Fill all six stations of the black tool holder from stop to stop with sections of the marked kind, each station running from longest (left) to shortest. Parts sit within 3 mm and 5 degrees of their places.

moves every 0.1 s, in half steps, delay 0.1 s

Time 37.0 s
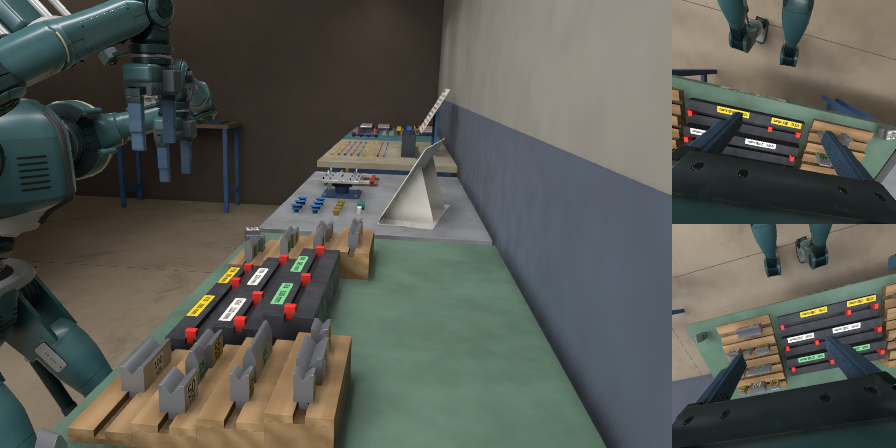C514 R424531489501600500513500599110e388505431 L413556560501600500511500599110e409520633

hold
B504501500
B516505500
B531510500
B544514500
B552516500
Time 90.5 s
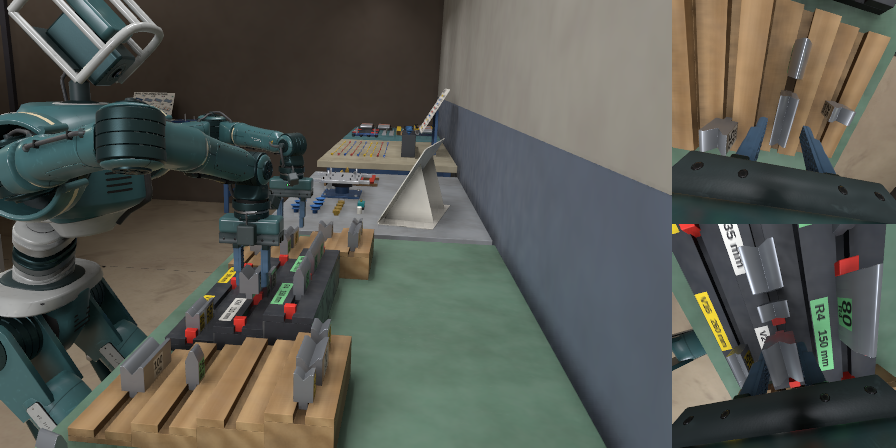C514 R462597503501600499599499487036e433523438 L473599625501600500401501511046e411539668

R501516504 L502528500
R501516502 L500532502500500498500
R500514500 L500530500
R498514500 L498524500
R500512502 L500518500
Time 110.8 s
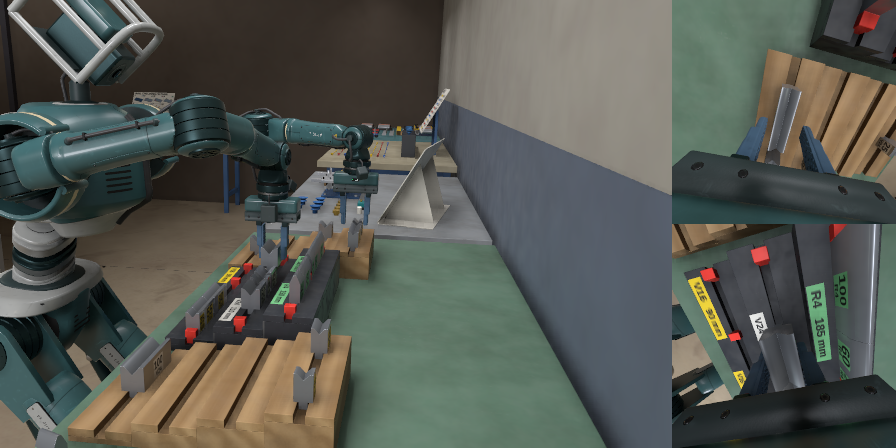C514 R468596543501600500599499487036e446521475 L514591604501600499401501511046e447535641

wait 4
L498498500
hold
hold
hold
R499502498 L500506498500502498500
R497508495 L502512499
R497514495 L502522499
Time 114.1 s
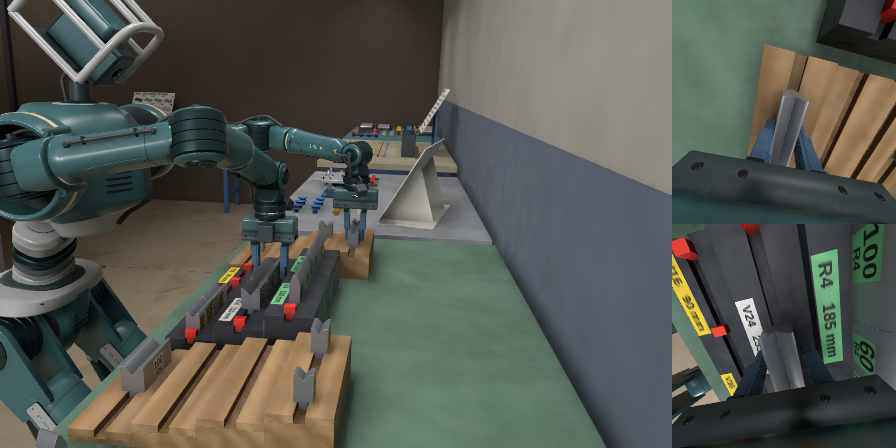C514 R467605538501600500599499487046e446525471 L514600604501600500401501512026e447538641

R498490500 L485418484
R497472495 L472412471
R502450492 L459412457
R507428477e485458476 L443428444
R512418458 L433448435
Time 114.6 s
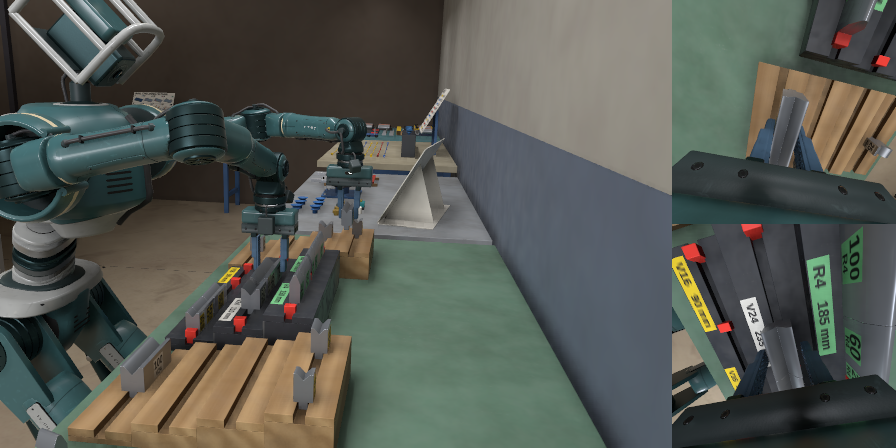C514 R467599537501600500599499488046e445522469 L509583599501600500401501512026e446531642

R521424435 L428472432
R527438420 L426486429
R530458408 L424496429
R532472401 L424502429
R532484397 L426508429
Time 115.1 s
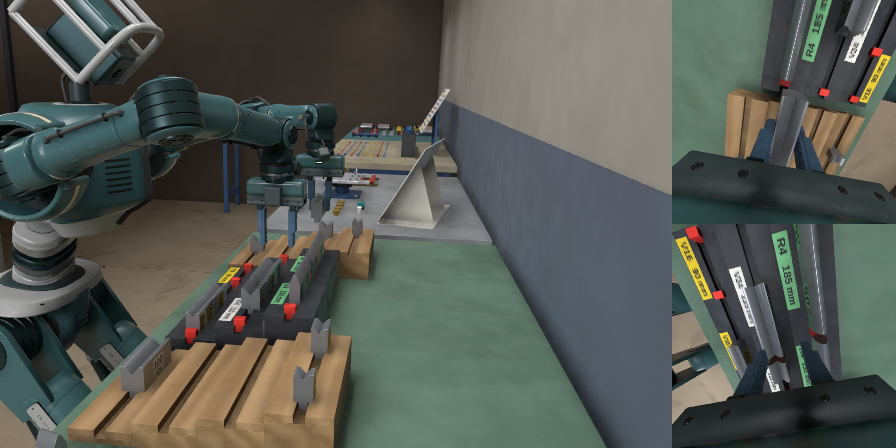C514 R474581517501600500599499488046e437515451 L488577579502600500401502512026e445528642

R534492397 L427512427
R535500395e470506446 L425516427e520492468
R535506395 L424516429e523492462
R534506397 L426516431e525492455
R534508397 L428518430
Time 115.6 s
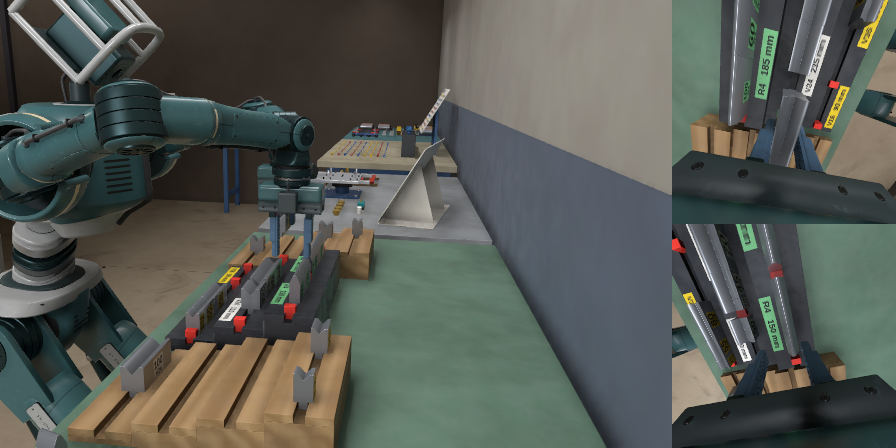C514 R482579493500600501599500488046e431516438 L470582562502600500401502512026e449527635

R534508397 L428522432
R534508397 L430526432
R534510399 L435538437
R533516401 L439548443
R527528418 L454552458
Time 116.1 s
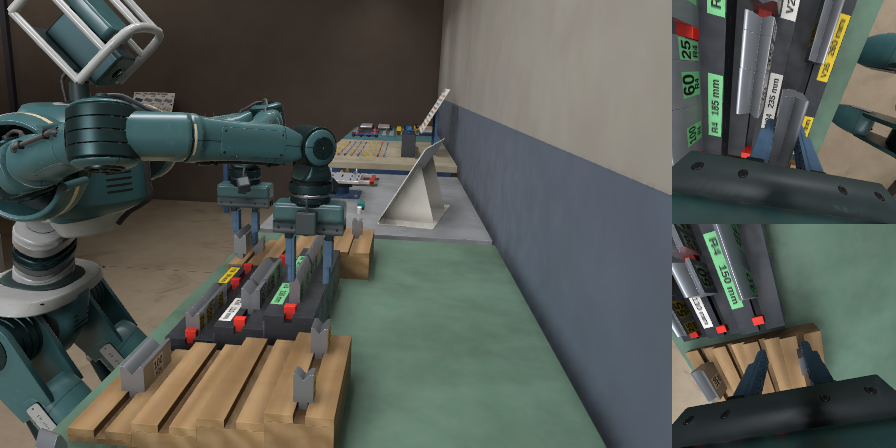C514 R491582463500600501599500488046e425523429 L450592543501600499401501512026e458529616

R521536437 L469552474
R513534464 L486538489
R505526487499500498500 L495522497
R500514498 L500508498
hold
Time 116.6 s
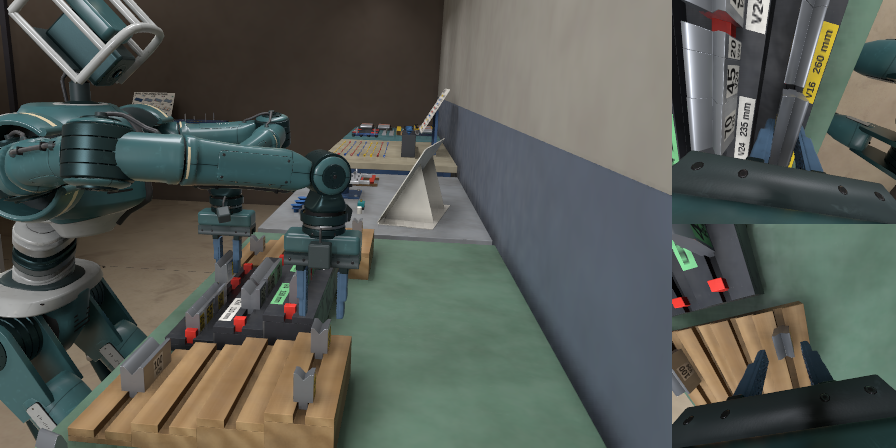C514 R495590452501600500599499488046e425527427 L444603538501600499401501512026e460535611

L500494500
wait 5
R500498500
hold
hold
hold
R500506502 L499498496
R500514502500500502500 L500502492501500502500
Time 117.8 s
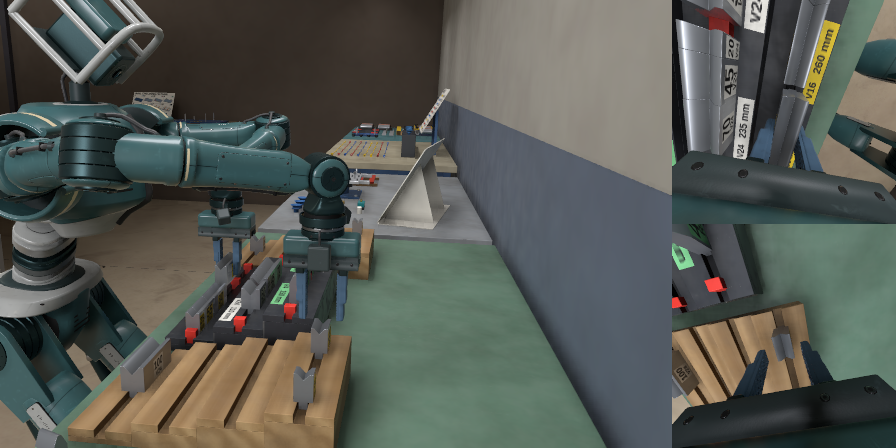C514 R495590452501600500599499488046e425527427 L444603538501600499401501512026e460535611

R498522500 L500506492
R498528500e505504503 L499506494
R498530500 L499506496
R500528500 L500508498
R500524500 L500512500e500504498
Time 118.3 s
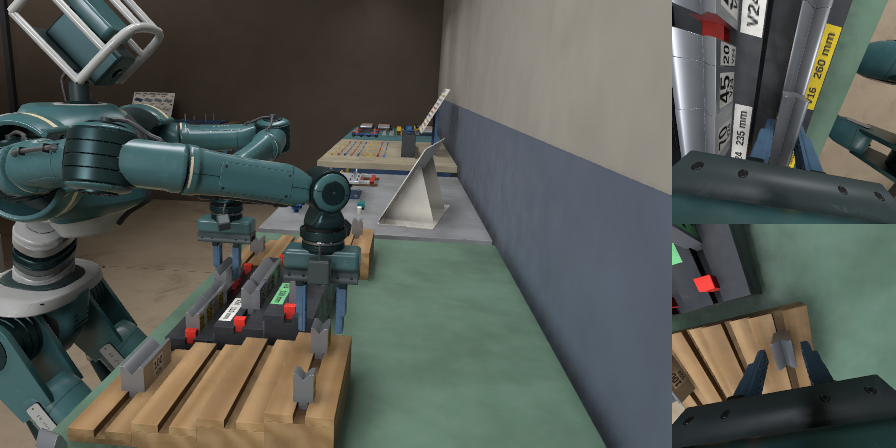C514 R495596452500600500599500488046e426528428 L444606536500600500401500512026e461537609

R500518500 L498514500e500504498
R500510500 L498512500e500506498
R498506500500500500470 L500512500e500504498
L500512500
L500510500
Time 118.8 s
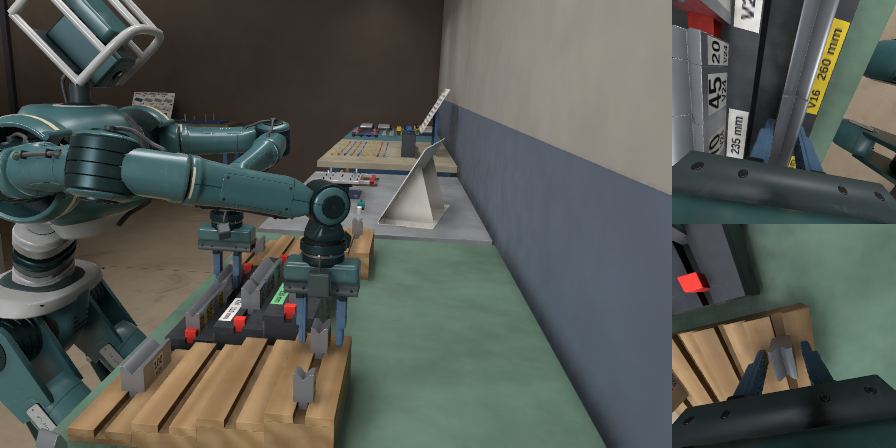C514 R495600452500600500599500488043e426531428 L444610536500600499401500512026e461539608

R500500500
L500502500
hold
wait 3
L500506500500498502515
R500498500 L500504500500498502510
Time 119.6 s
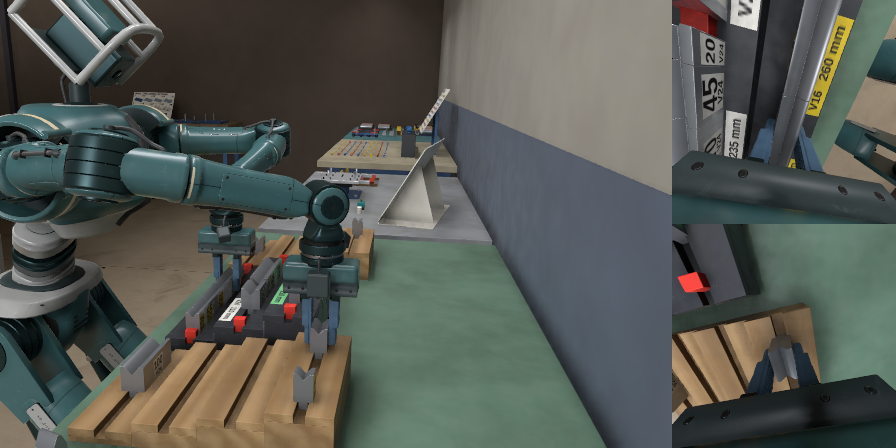C514 R495600452500600500599500488026e426531428 L444612536500600499401500511027e461539608

R500486500
R500468500 L498498500
R500438502 L498496500
R498416508 L500490502
R489408530 L500472500
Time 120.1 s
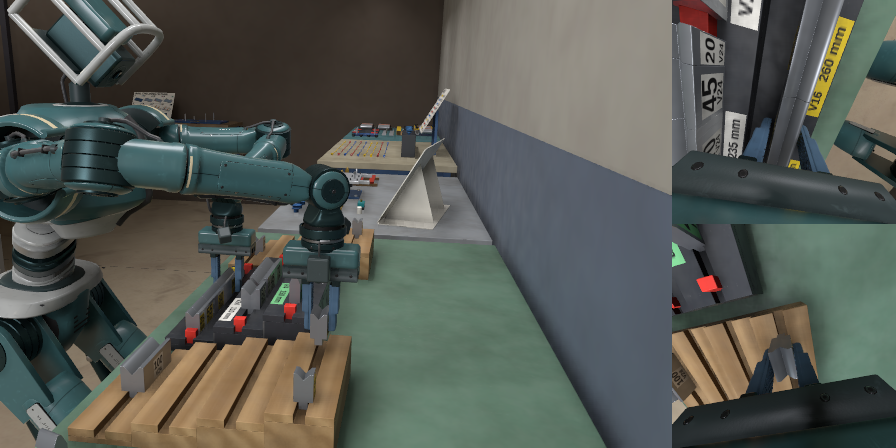C514 R495589452500600500599500488026e425526428 L444611536499600499401500511036e461539608

R477420556 L500450502
R467444581e501462513 L506430510
R461466596e508468518 L516420520
R459484603e511476521 L535430543
R457494605e516484526 L552450566500502500510
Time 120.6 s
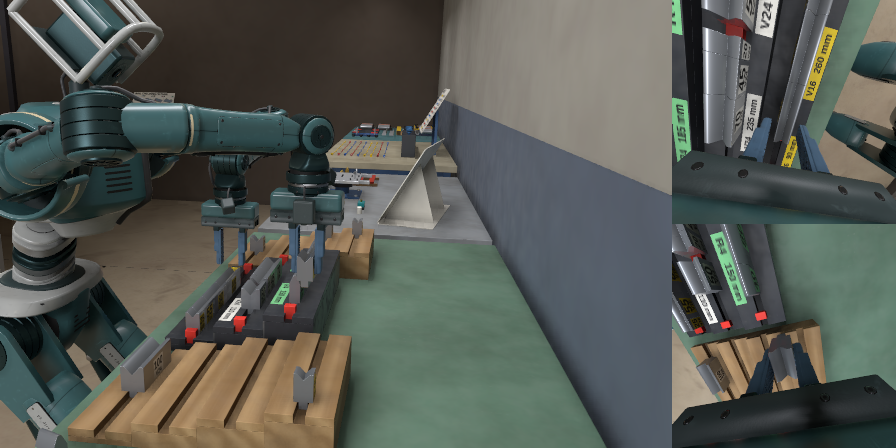C514 R488577470500600499599500488026e425519430 L447596539500600499401500511036e460531612

R457498605e519484531 L564470579
R457500603 L565484583
R457502603 L565494583
R457502603 L566500585
R459502605 L568502586
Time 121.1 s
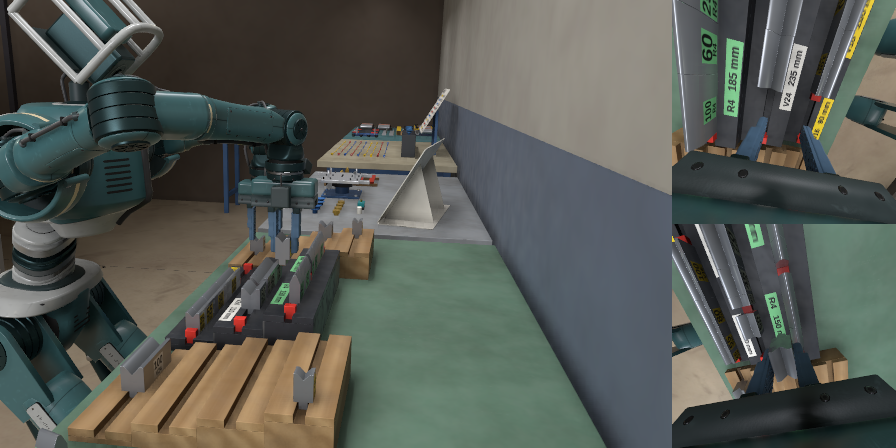C514 R476577501500600499599499488026e432514441 L466590562500600499401500512046e449530636

R457502605 L568502586
R457504605e529484568 L568500586e467504544
R457502603e526482574 L569500584e471502536
R457502603e524486580 L569500584e475502529
R457504603e522494583 L566502585
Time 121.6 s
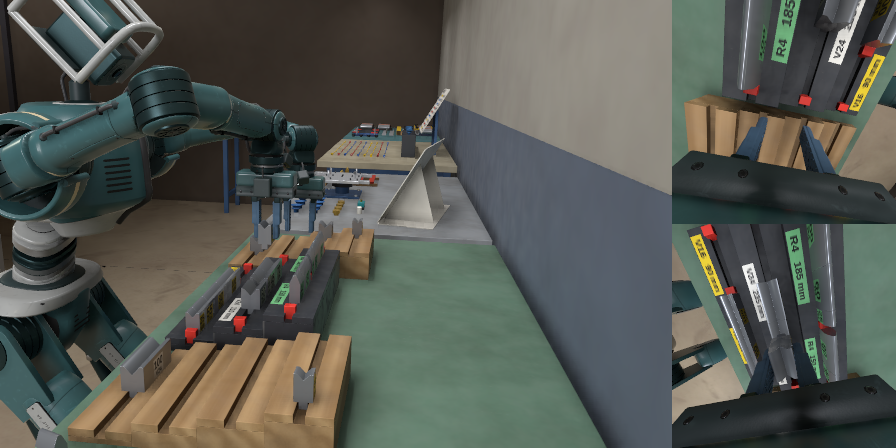C514 R466578526500600499599500488026e438511456 L482590583500600499401500512046e442532646

R458510601e519498587 L567500583500500498500
R457514603e516504590 L569500584
R460522602e511508593 L569500584
R461532598e507512594 L568500586
R463546590 L567500583
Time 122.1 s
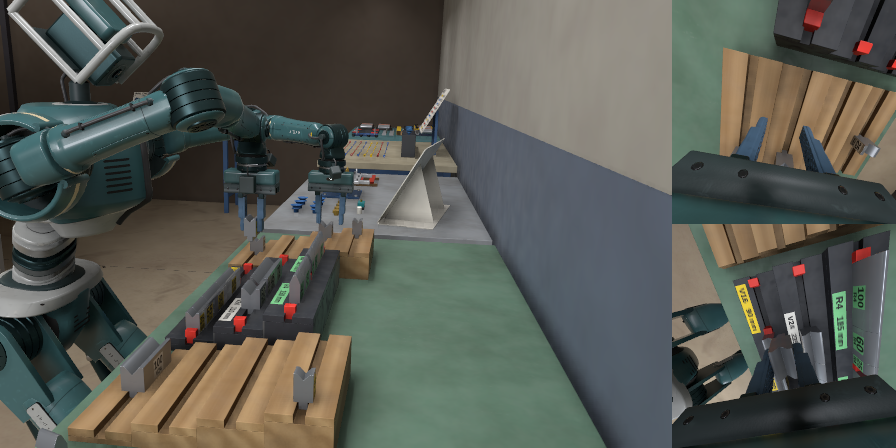C514 R454584555500600499599500488026e443512484 L502590608500600499401500512046e439534650

R467560581 L565500581
R477568556 L557500571
R485568536 L549500561
R494554517 L536500541
R499534506 L523500524
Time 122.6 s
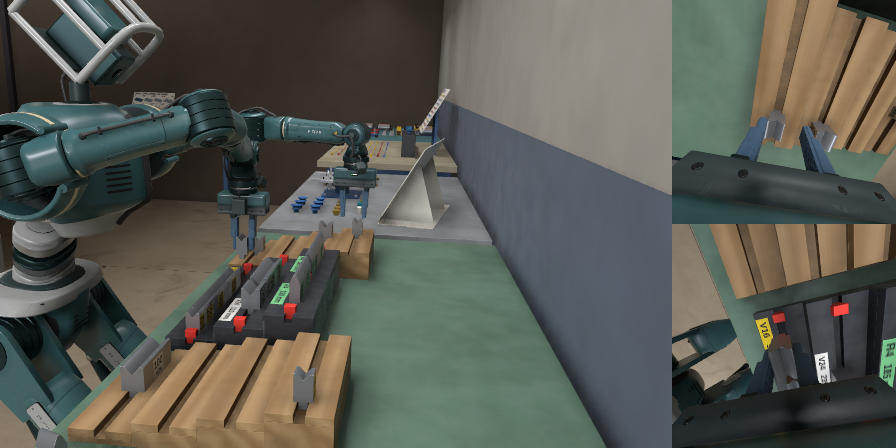C514 R449599569500600499599500488026e444520498 L515590625500600500401500512046e442535647

R500514500 L510500511
L503498503
hold
hold
hold
R502504500 L500506498
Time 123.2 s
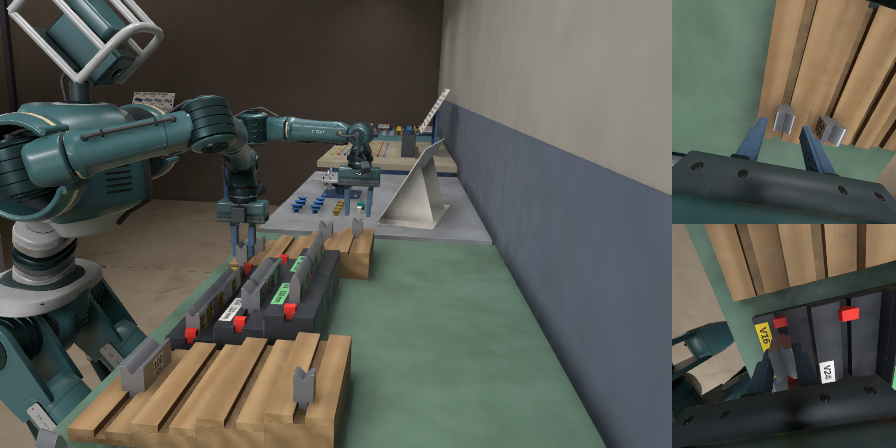C514 R448603569500600500599500488026e444522499 L517590627501600500401501512046e443535645

R503512503 L500514498500500498500
R503518505 L500524500
R501518504 L502528500
R500518502 L500530500
R500516500 L500530500
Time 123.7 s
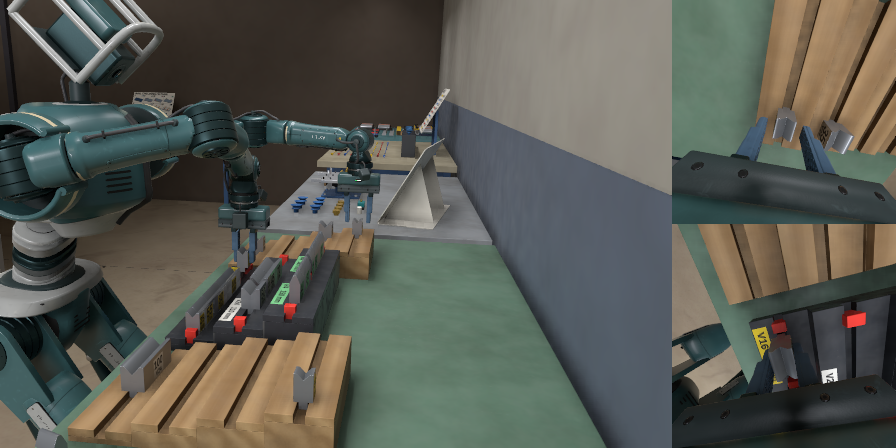C514 R449607570500600500599500488026e444525501 L518595626502600500401501512046e443537645

R500516500 L500526500
R500512502 L500518500
R500508502 L500510500
R501504504 L500506500498502500470
R501504504 L500502500
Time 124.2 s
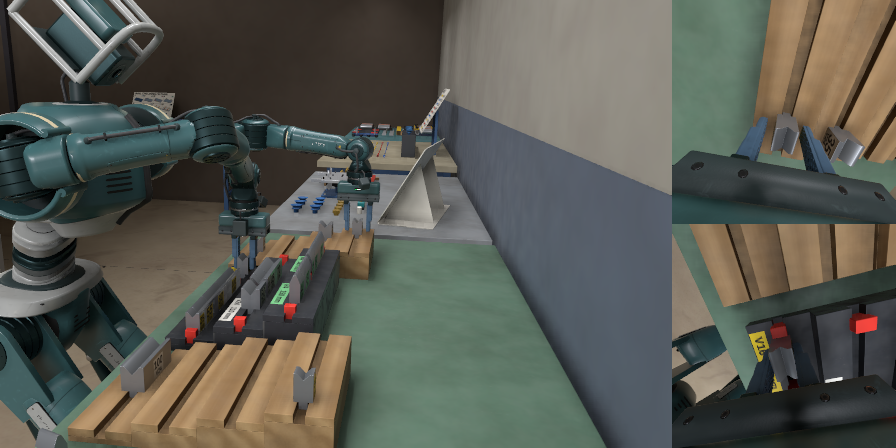C514 R449611570500600500599500488026e445527502 L518600626502600500401502512044e444539645

R500504502 L500500500500500500500
hold
hold
L500500500
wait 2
R500502502500500500515
R500500502500500500510
hold
R500498502 L500498500
R500496502 L500492500
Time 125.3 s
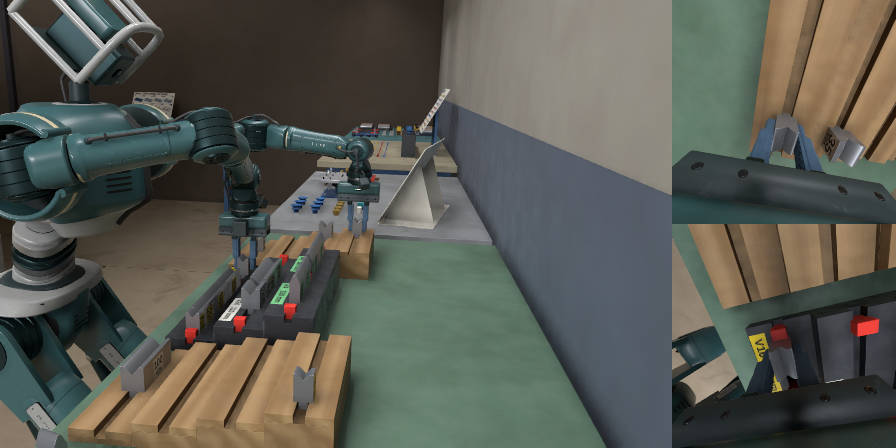C514 R449611571500600499599499488026e445527502 L517601626502600500401502512026e444539645

R500490502 L498480500
R500472498 L492466492
R499452494 L482460481
R495442476 L463466465
R491444451500500500520 L448476451
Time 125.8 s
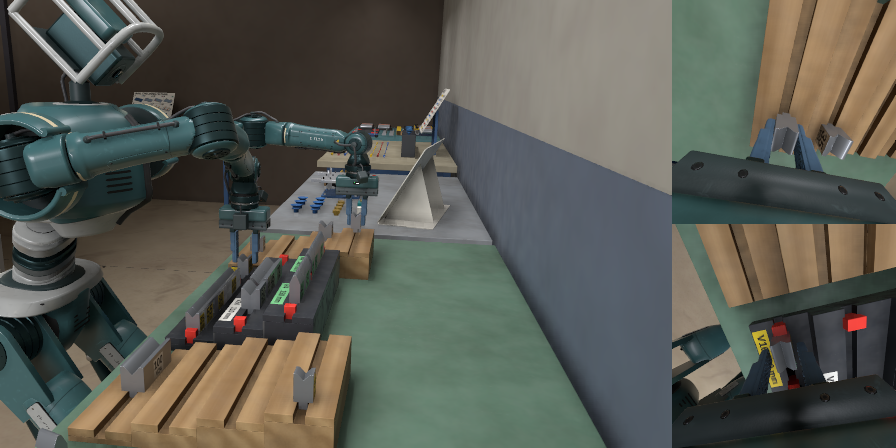C514 R449604570501600500599499488036e444522499 L515594624502600500401502512026e441536648

R488464421 L440486441e476488523
R484484400 L435488435e479490520
R484498394 L435490437e482492516
R484504392 L434492439e485494513
R482506391 L435492437e490494508
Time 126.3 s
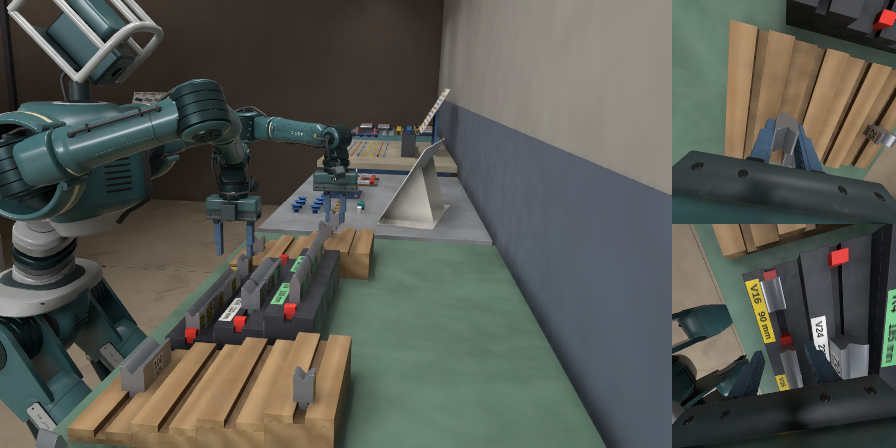C514 R445597547501600500599499488056e444514475 L498591608502600500401502512026e436534653

R482506391 L436492438e498498501
R482504391 L436492438e500492498
R482506391 L435492437500498502500
R482506391e455496401 L435492437
R482506391e447496401 L435492437
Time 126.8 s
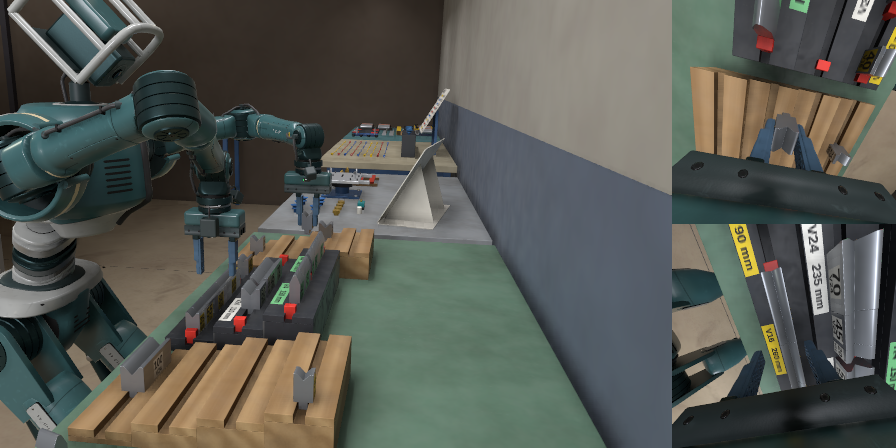C514 R440599518501600500599499488056e435513448 L481589592502600500401502511026e436532653

R482504391 L436492438500500500500
R482504391 L436494438
R483506389 L435498435
R484506392 L435502437
R484506392e390552407 L436510438
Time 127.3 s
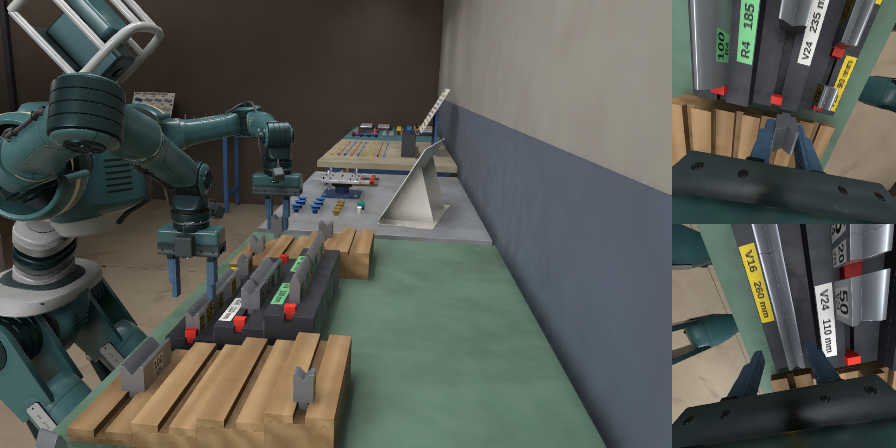C514 R435600490501600501599499488056e414517421 L464588575502600500401502511026e442530647

R484504392e378572414 L438518440
R482506391e371580429 L443532446
R484506392e369574447 L451544454
R486504402 L468550470
R487504417 L481548483
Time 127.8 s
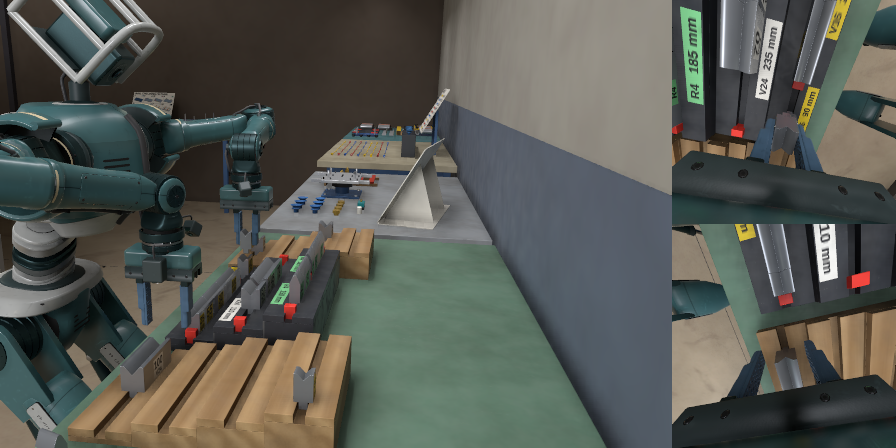C514 R431602462501600501599499488056e381535405 L449597561501600499401501511026e450533636

R493502443 L493534494
R497502462 L497520497
R498500481 L500508500
L500502500
R500500500
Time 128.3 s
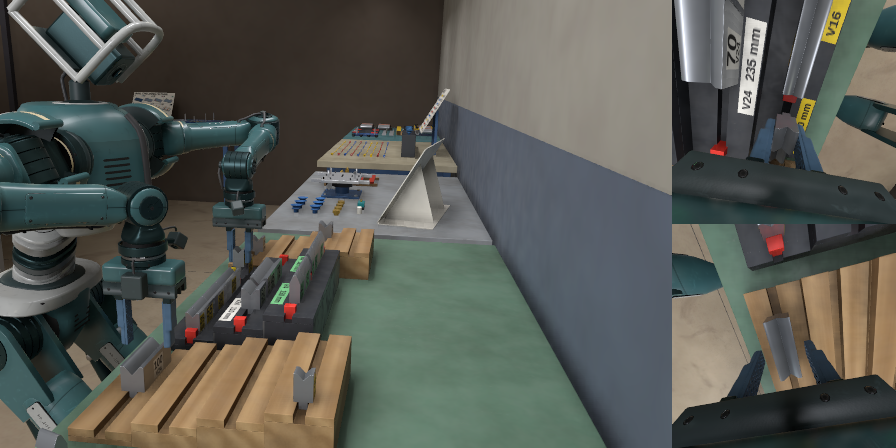C514 R429602451501600500599500488056e371539404 L448604559501600499401501511026e451536634

hold
hold
R500506500 L501504504502500500500
R500514500 L501510506
R500524498 L501516506502500500500
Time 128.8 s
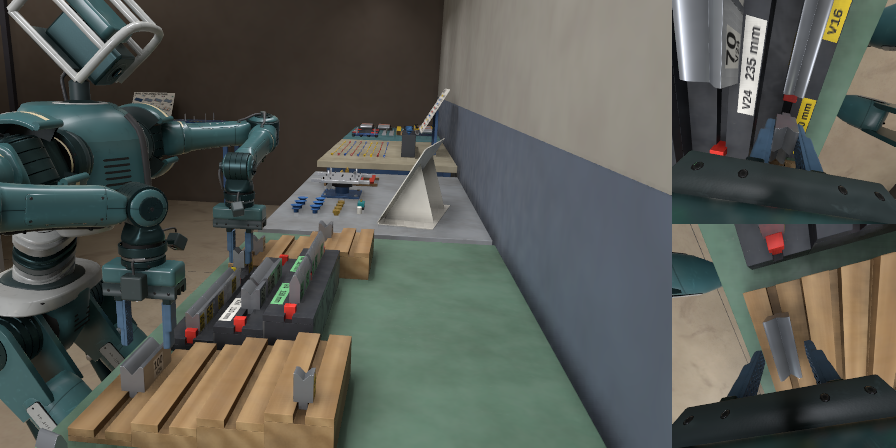C514 R429604451500600500599500488056e372539404 L448605560501600500401501511026e451537634

R500528500500498498500 L499518504502500500500
R500530500 L500518502
R498530500 L500518502
R500526500 L500516500
R500518500 L500512500
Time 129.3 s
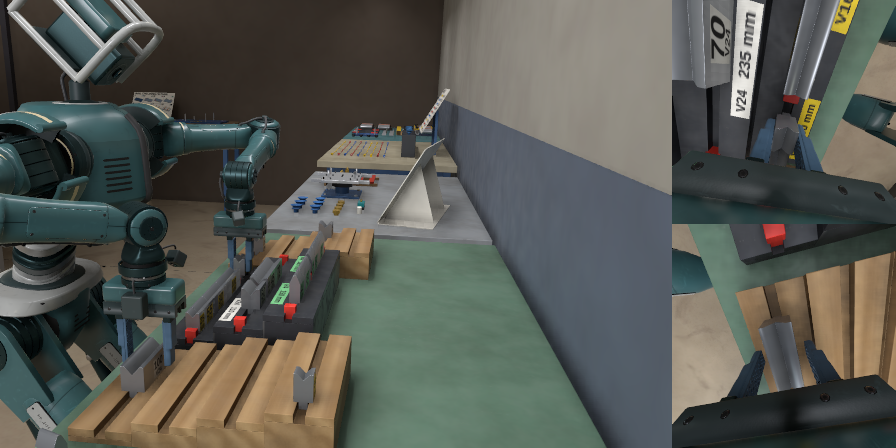C514 R429611451501600500599499488056e373540404 L448610561500600501401500511026e452539634

R500512500 L500508502
R500506500500500500470 L501506504
R500502500 L501504504
L501502504
hold
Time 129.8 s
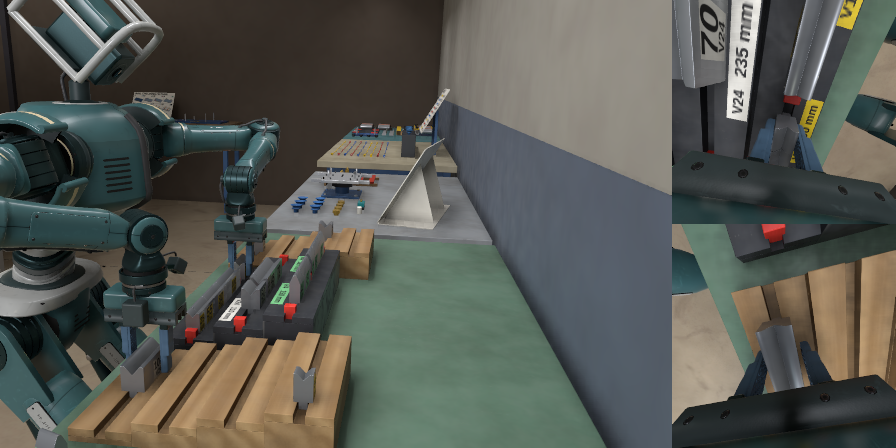C514 R429613451501600500599499488036e373540404 L448611561501600500401500512026e451540635

hold
R502500500498500500500
hold
hold
R500486500 L499502504502500500514
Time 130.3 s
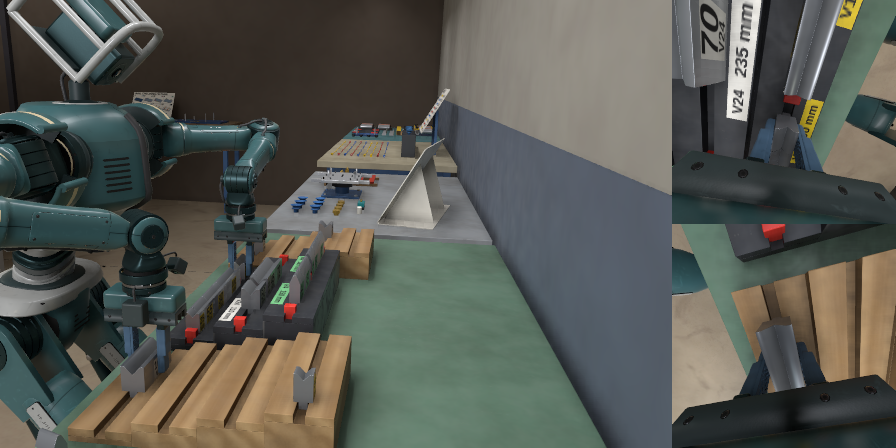C514 R429613451501600499599499488036e374540404 L448611561501600500401501512026e451540635

R501470502 L500502502502500500510
R506444512 L500498502
R510426527
R520424554 L500496502
R528436581500500500500 L500492500
